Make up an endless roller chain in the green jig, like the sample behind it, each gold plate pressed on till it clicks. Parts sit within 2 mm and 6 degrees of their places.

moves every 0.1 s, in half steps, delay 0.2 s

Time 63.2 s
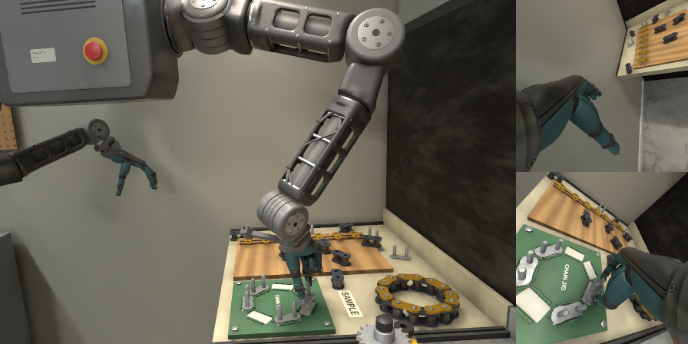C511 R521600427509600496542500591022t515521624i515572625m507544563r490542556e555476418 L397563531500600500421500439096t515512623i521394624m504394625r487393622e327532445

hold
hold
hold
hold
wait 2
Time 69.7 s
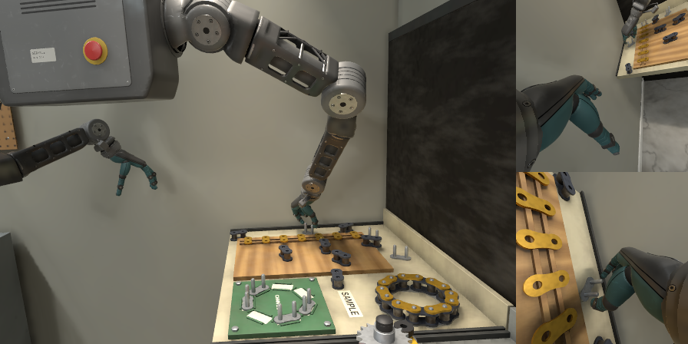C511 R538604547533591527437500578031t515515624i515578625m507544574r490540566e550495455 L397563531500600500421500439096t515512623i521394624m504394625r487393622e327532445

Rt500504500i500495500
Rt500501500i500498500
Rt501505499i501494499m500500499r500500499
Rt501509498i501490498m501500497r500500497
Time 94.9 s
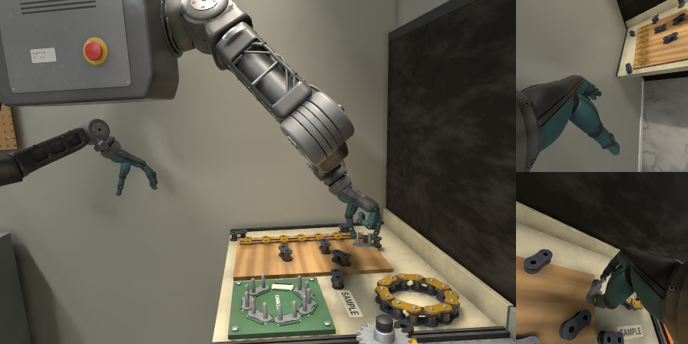C511 R565590476498600497594500465022t515521624i515572625m506544563r490542556e526512403 L397563531500600500421500439096t515512623i521394624m504394625r487393622e327532445

R386502450497490501500e465484451
R386500450495490503500e465484456
R388500451495492503500e466486462
R389502451495492503500e466486467
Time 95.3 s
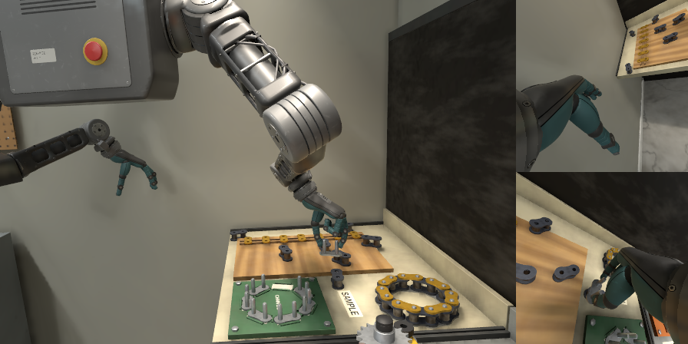C511 R540590465498600494596500472022t515521624i515572625m506545563r490543556e518508391 L397563531500600500421500439096t515512623i521394624m504394625r487393622e327532445

R397502454496492501500e469488472
R411502462497494501500e474490477
R437510474497496501500
R461520484
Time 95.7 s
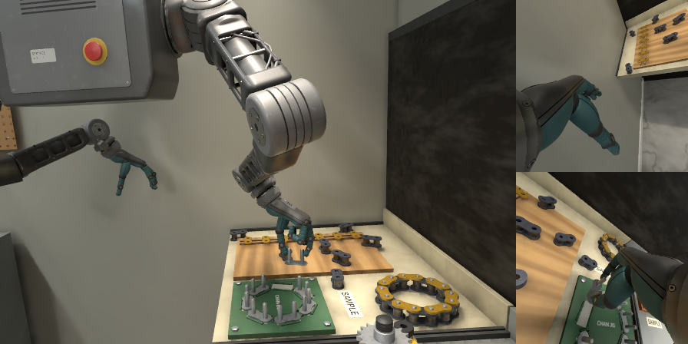C511 R517590454498600491597500477022t515521624i515572625m506545563r490543556e511505383 L397563531500600500421500439096t515512623i521394624m504394625r487393622e327532445

R483536493499498502500
R497546497
R501540498
R500526500
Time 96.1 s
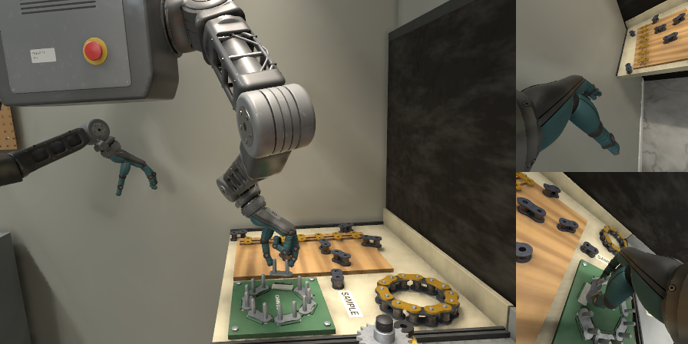C511 R510596451497599490598501479022t515521624i515572625m506545563r490543556e507506382 L397563531500600500421500439096t515512623i521394624m504394625r487393622e327532445

hold
hold
hold
R500500500
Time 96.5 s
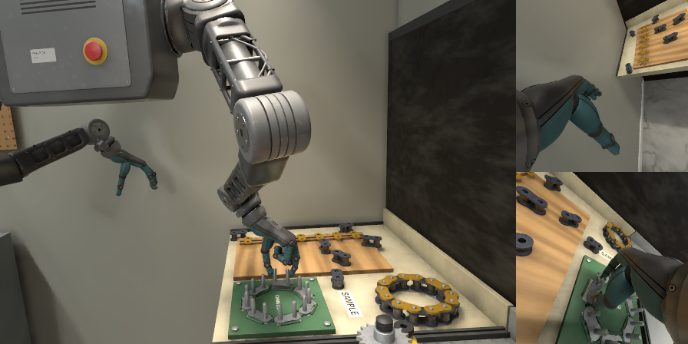C511 R510601451497599490598501479022t515521624i515572625m506545563r490543556e506509383 L397563531500600500421500439096t515512623i521394624m504394625r487393622e327532445

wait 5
R503504503
R503508503
R504510501
R502508501
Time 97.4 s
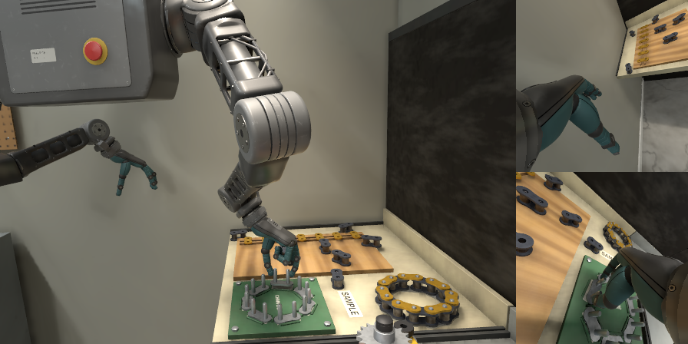C511 R510602451497599490598501479022t515521624i515572625m506545563r490543556e506509384 L397563531500600500421500439096t515512623i521394624m504394625r487393622e327532445

R502504501503500499500
R499502502507500498500e505494497
R497502495513500498500
R498504493518500497500t502509499i501491499
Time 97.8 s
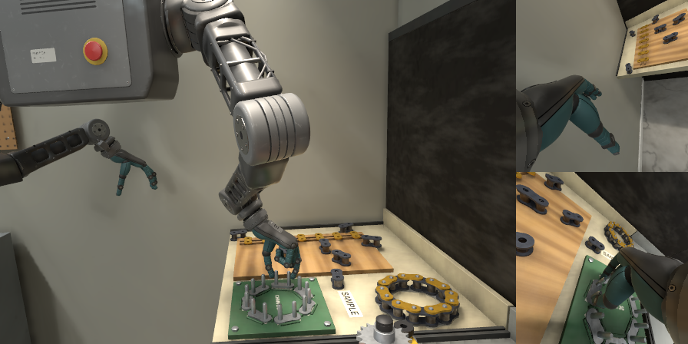C511 R510603452497600491598501479022t515521624i515572625m506545563r490543556e505509384 L397563531500600500421500439096t515512623i521394624m504394625r487393622e327532445

R498504493t500503500i500497500
R501502498504500499500t500499500i500501500
Rt500497500i500503500
R500500500t500495500i500505500
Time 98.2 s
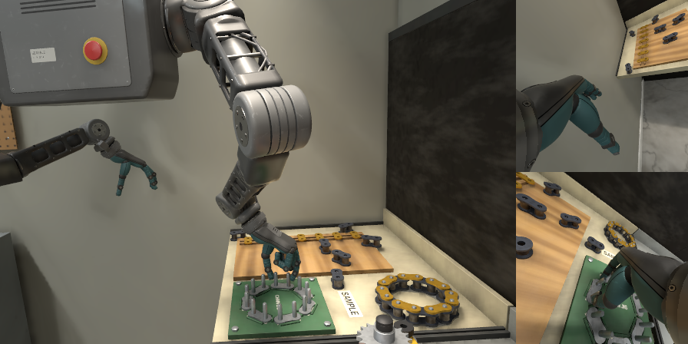C511 R510604451499600500598501479023t515520625i515573626m506545563r490543556e505507382 L397563531500600500421500439096t515512623i521394624m504394625r487393622e327532445

Rt500495500i500505500m500499505r500498504
Rt500497500m500498507r500499505
Rm500499509r500500507
R500498500m500500506r500499506
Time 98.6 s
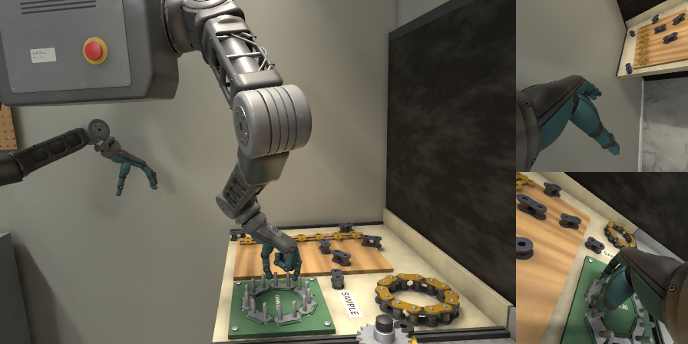C511 R510604451499600500598501479031t515515625i515578626m506544565r490542558e505506381 L397563531500600500421500439096t515512623i521394624m504394625r487393622e327532445

R500490500m500501504r500499505
R500480500t500506500i500495500
R505466506t500505500
R510458516501498498500t500505500i500494500m500500501
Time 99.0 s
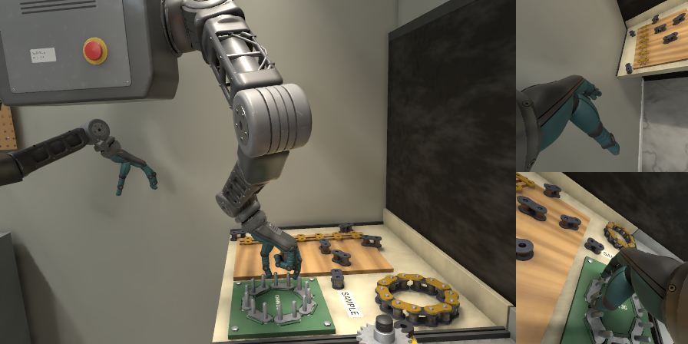C511 R510602451499600500598501479031t515515624i515579626m506543573r490541565e506506381 L397563531500600500421500439096t515512623i521394624m504394625r487393622e327532445

R523468534501496498500t500504500i500495500e524502511
R536484553499494497500t500504499i500495499m499500500
R552494575499490497500t500502500i500498500
R561498588501488498500t500503499i500495499m500500499e533534554
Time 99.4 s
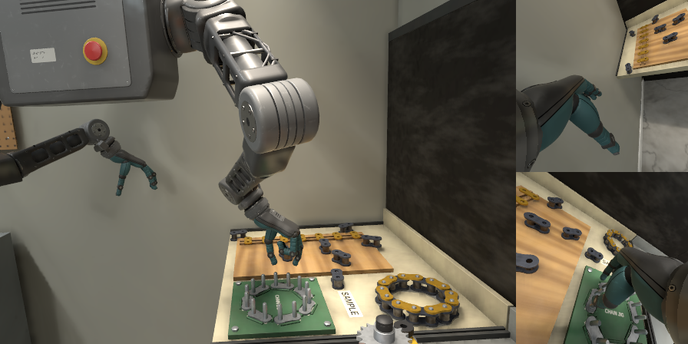C511 R514595456500600501598500481021t515521625i515572626m506543574r490541565e508504381 L397563531500600500421500439096t515512623i521394624m504394625r487393622e327532445

R565500593501488498500t500499500i500501500m500500501e539534562
R567500596499488497500t500500501i500501500e536534566
R567500596499488497500t500499500m500500501e533532569
R565500595501488498500e531526568
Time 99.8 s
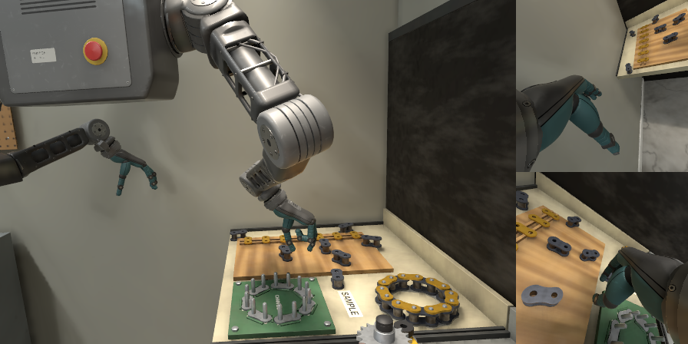C511 R527595475502600500599498490018t515523624i515570625m506543574r490541565e515512392 L397563531500600500421500439096t515512623i521394624m504394625r487393622e327532445

R562498590501490498500e527522567
R556500582501490498500e525516562
R545506564501492498500
R532510545501494498500
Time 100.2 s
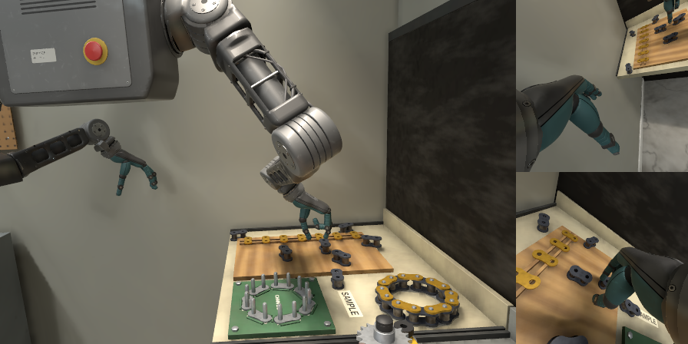C511 R540595495503600500600497498019t515523624i515571625m506543574r490541565e522518407 L397563531500600500421500439096t515512623i521394624m504394625r487393622e327532445

R516512524
R505510510
R502506501
hold
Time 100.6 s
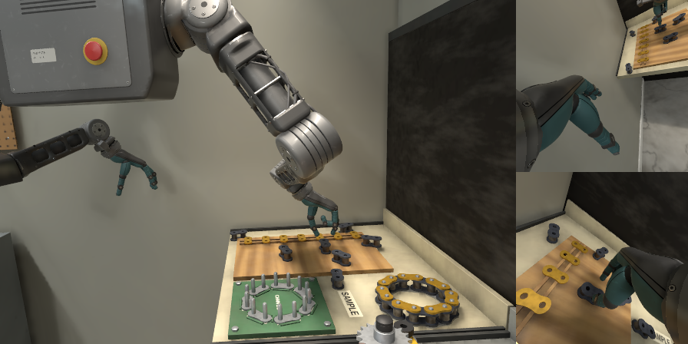C511 R546597504504600500600496502019t515523624i515571625m506543574r490541565e524520416 L397563531500600500421500439096t515512623i521394624m504394625r487393622e327532445

hold
hold
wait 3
R498512499
R496522499500498500500
